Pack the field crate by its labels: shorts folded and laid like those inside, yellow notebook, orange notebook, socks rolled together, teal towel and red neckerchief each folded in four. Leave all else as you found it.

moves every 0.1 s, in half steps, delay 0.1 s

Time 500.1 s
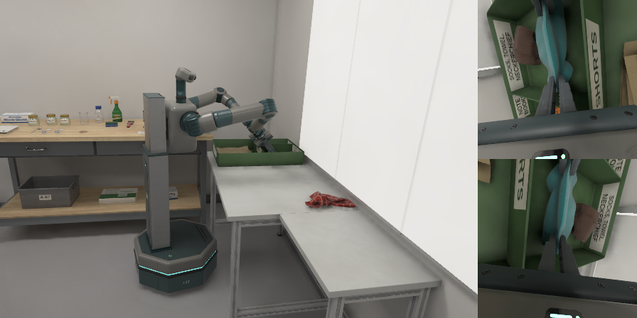C518 R576674813558577527577437515009e549577724 L569675847563577496423562486008e469582899

R506526499498500512500 L504528501498498512500e520516485
R508522499498500512500 L508524501498500512500e518522487
R510522501496500513500 L508522501498500512500e517526490
R510522501496500513500 L508522503498500512500
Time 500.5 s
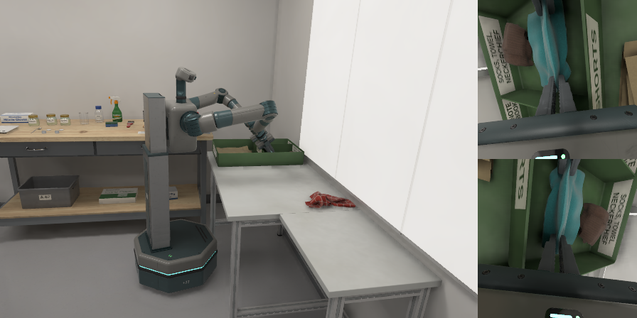C518 R577680814552581526581443516009e549580724 L570680848558582495419556485008e472584897

R508522501498500512500 L506522501498500512500
R500518498498500512500 L500518500498500512500
R489512495498500512500 L490516497498500512500
R483510494497500510500 L481516497498500512500
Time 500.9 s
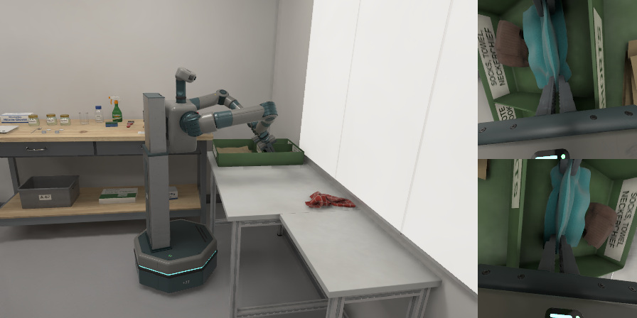C518 R578683814547585525584449516009e550581724 L572682848553585494416551484008e474586895

R479510493497500510500 L479516495
L483514496499500508500
hold
hold
